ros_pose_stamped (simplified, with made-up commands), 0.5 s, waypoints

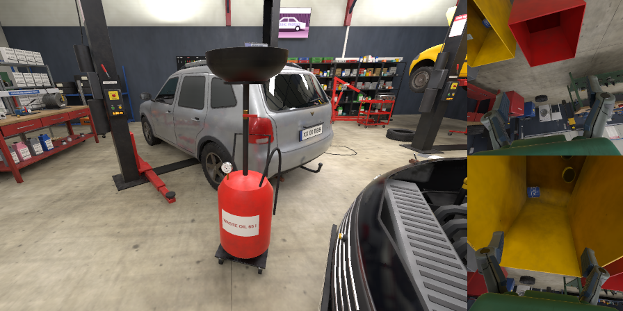R 681 -201 629, 37 5 -93, -13 99 0, 116. L 552 221 1040, 55 10 -83, -17 99 0, 116. Base. Camera -3106 3986 1409, -93 -10 -36, -10 99 -1
right_pose: {position: {x: 0.6812, y: -0.2009, z: 0.6290}, orientation: {x: -0.062, y: 0.979, z: 0.013, w: 0.192}}
right_gripper: {position: 0.1160}
left_pose: {position: {x: 0.5524, y: 0.2210, z: 1.0399}, orientation: {x: -0.082, y: 0.953, z: 0.026, w: 0.291}}
left_gripper: {position: 0.1160}
base: {forward: 0.0000, left: 0.0000, turn_left: 0.000}

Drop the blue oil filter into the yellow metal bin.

right_pose: {position: {x: 0.6539, y: -0.2049, z: 0.7207}, orientation: {x: -0.063, y: 0.992, z: 0.004, w: 0.105}}
left_pose: {position: {x: 0.5522, y: 0.2211, z: 1.0399}, orientation: {x: -0.082, y: 0.953, z: 0.026, w: 0.291}}
base: {forward: -0.0001, left: 0.0000, turn_left: 0.000}
